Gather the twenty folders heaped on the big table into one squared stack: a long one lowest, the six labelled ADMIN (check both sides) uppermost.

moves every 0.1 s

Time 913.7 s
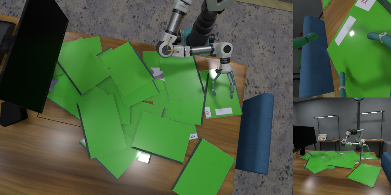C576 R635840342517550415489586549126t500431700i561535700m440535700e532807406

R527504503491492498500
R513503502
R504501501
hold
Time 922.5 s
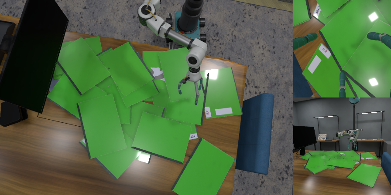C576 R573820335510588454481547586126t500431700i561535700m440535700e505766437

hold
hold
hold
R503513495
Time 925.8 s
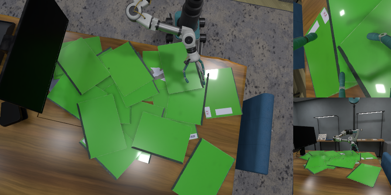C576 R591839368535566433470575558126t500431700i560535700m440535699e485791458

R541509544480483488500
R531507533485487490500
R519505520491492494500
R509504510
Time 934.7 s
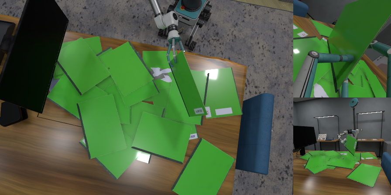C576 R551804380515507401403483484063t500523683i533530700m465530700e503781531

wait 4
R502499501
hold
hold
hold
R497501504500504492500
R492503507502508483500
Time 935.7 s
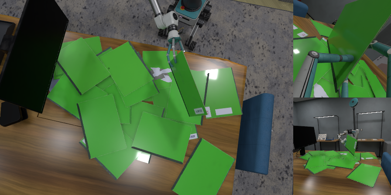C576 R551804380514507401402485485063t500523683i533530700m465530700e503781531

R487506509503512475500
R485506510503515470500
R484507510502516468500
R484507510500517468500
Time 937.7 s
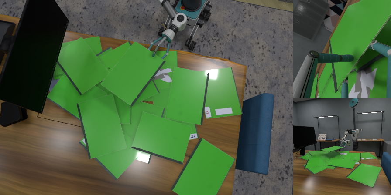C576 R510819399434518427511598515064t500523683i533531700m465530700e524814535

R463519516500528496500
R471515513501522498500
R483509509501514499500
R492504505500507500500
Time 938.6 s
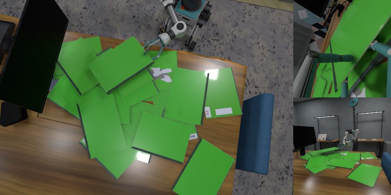C576 R496825405417522449519598511064t500523683i533531700m465530700e534811529

B506503503
B513507507
R502501499 B521511511
B528515515
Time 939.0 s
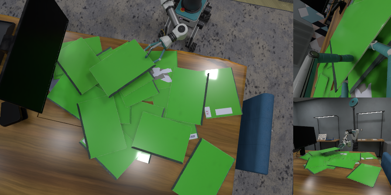C576 R500825397418522447519598511064t500524683i533531700m465530700e536811521

B533518518
B539522521
B544524525
R501501500500500501500 B549527527
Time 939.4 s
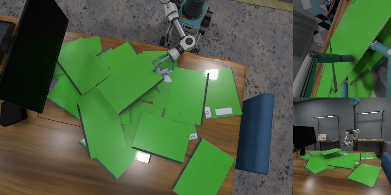C576 R514825371421522442518598513064t500524683i533531700m465530700e542811498

R501500500 B553529529
B556531531
B558532533
B560533533
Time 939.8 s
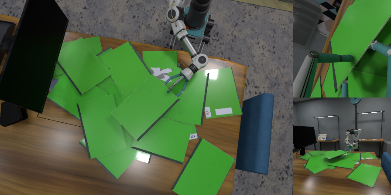C576 R537825335427522435516598514064t500524683i533531700m465530700e553811464

B561534534
B561534534
B561534534
B559533533
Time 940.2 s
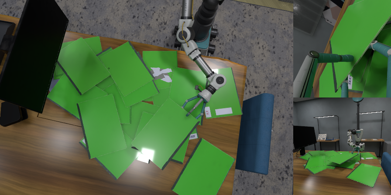C576 R567825297434522428515598516064t500524683i533531700m465530700e568811427

B557531531
B554529530
B550528528
B545525525
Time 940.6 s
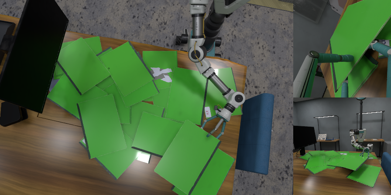C576 R596825267441522422513598517064t500524683i533531700m465530700e585811397

B541522522
B535519520
B529516516
B523512512
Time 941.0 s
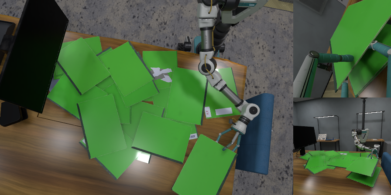C576 R617825249446522419512598518064t500524683i533531700m465530700e598811377

B516508509
B509505506
hold
hold
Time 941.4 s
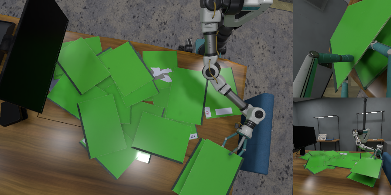C576 R624825243448521418511598518064t500524683i533531700m465530700e602811372

hold
hold
hold
hold
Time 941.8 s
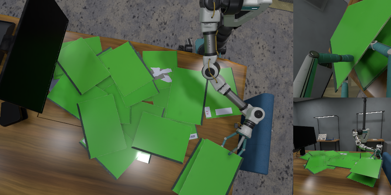C576 R623825244448522418512598518064t500524683i533531700m465530700e602811372

R498512502501502500500
R495524502502503500500
R492536503503505500500
R492539503503505500500
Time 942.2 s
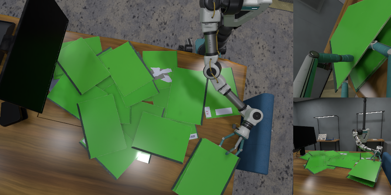C576 R621833244445524420513597520064t500524683i533531700m465530700e604811373

R495535503
R497528502
R499517502
R500508502500500500500
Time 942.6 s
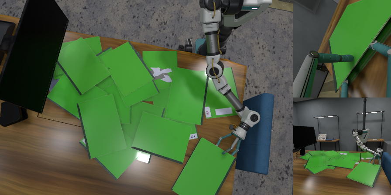C576 R619842245443525422513597521064t500524683i533531700m465530700e608812374

hold
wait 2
R501500501
Rt500486509i505503500m497502500
Rt500481511i509505500m496503500
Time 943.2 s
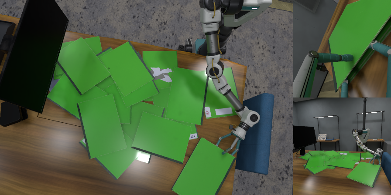C576 R619843245443525422513597522062t500519687i535531700m464530700e608812374

Rt500481510i512507499m494504500
Rt500488506i505504500
Rt500501499i498499500m498500500
Rt500506497i491496500m502497500
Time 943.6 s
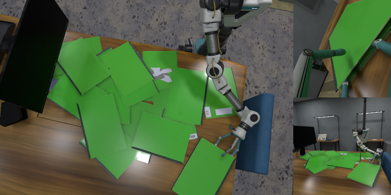C576 R619843245443525422513597522062t500505694i541536700m460534700e609812374

Ri490495500m505494500
Rt500504498i496497500
Ri501500500m504497500
Rt500501500m503499500
Rm502501500
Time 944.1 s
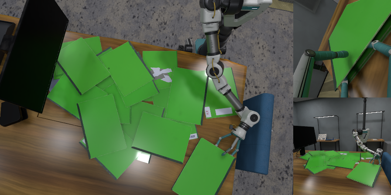C576 R619843245443525422513597522058t500510691i536533700m465530700e609812374

Rm500502500
Rm498502500
Rm496502500
Rm496500500
Ri501500501m499499500
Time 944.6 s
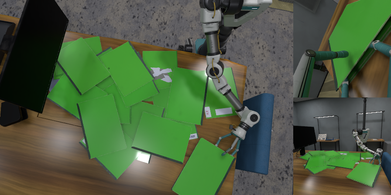C576 R619843245443525422513597521061t500510691i537534700m462533700e609812374

R500500501502500499500t500472507i486485500m511482500
R500498501507500494500t500455509i493482500m510488500
R500496501513501489500t500460507i501489499m503491500
R503495504516501487500t500468501i513502499m490500499
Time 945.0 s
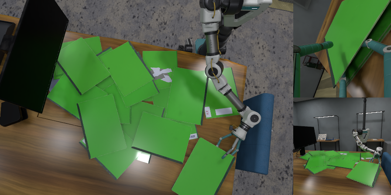C576 R619843245445537425521593530059t500467700i533519700m469520700e607812374

R507495509515500487500t500477500i519509499m484505500
R511495514512500490500m486506500
R513493518510500492500i506504500m490506500
R515482520509500494500m494504499
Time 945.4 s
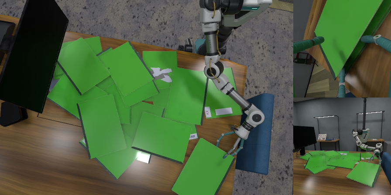C576 R623842250450553432531585543096t500447700i548527699m452528700e606811373

R513469520509500494500i498500500
R498457519510498493500m499500500
R478455517512496492500i499499500m502498500
R453465513511494493500m503498501
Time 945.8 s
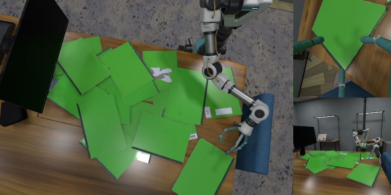C576 R621829256457565437537576554095t500447700i546527699m451528699e603811372

R436478510510492494500m503498500
R426488508509491495500
R423491507508490495500
R423492506508490496500
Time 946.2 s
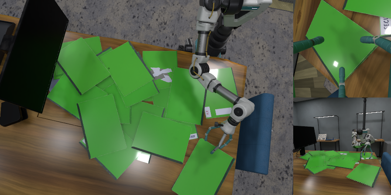C576 R597825258469574441535567566093t500447700i546527699m454526699e584813373

R423493506508490496500
R424493506508490497500
R424493506509490497500
R424493506509489497500
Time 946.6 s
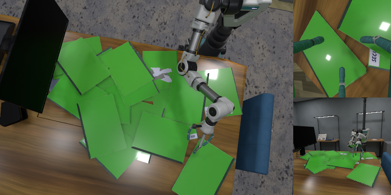C576 R572824260478581446529559576093t500447700i546527699m454526699e566811376

R424492505509490497500
R426493506508490497500e461477503
R431494506508491497500e467476501
R444495505507492498500e475478500
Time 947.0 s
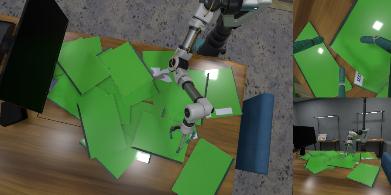C576 R547822262487587452521550584093t500447700i546527699m454526699e551805377

R458496504505494499500
R476497503
R489498502
hold
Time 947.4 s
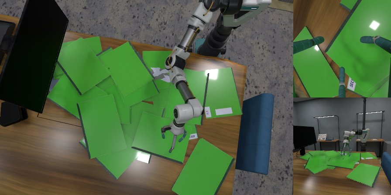C576 R539821263490588454518547587093t500447700i546527699m454526699e546800378

R501500501500500500500
R501500501
hold
B497502500
B490509500
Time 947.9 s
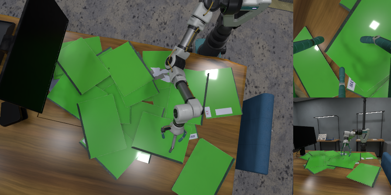C576 R539822263490589455518546587093t500447700i546526699m454526699e547800378

B481520500
B471530500
B464537500
B460541500
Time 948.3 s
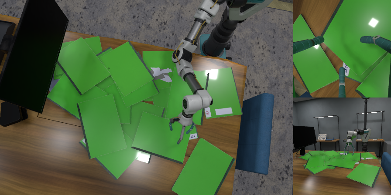C576 R553821277490588454518547587093t500447700i546527699m454526699e559800389

B459541500
B460538500
B465533500
B472527500
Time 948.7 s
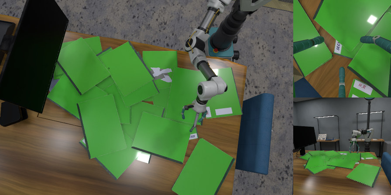C576 R571821293490588454518547586093t500447700i546527699m454526699e576800406

B481518500
B492508500
hold
hold
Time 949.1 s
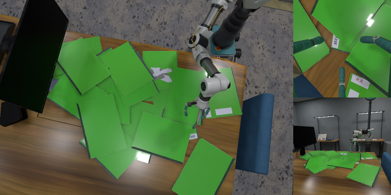C576 R573822296490589455518547587093t500447700i546527699m454526699e581800412

hold
hold
hold
hold
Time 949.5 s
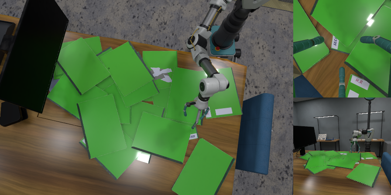C576 R573822296490589454518547587093t500447700i546527699m454526699e581800411

hold
hold
hold
R500513495t500498499i502501500m499501500
R499526488t500493499i506504500m494504500
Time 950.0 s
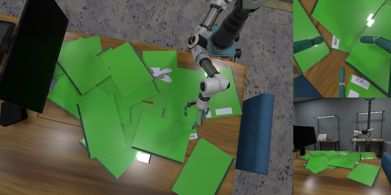C576 R573822296490588454518547586094t500447700i546527699m454526699e581800411

R498542481t500487500i511506500m489507500
R497549477t500486500i512507500m488507500
R497548480
R498541486t500496500
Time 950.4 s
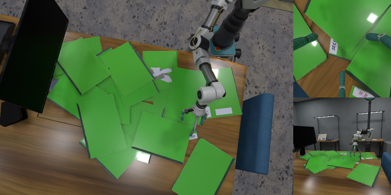C576 R572837289490589455518546587123t500431699i559534699m441534699e585801409

R500531493499499501500
R500523498
R500514500499499501500
hold
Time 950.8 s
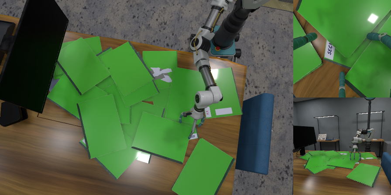C576 R572846287490588454517547587125t500430699i560534699m441534699e586803410

hold
hold
hold
R503502507i501500501
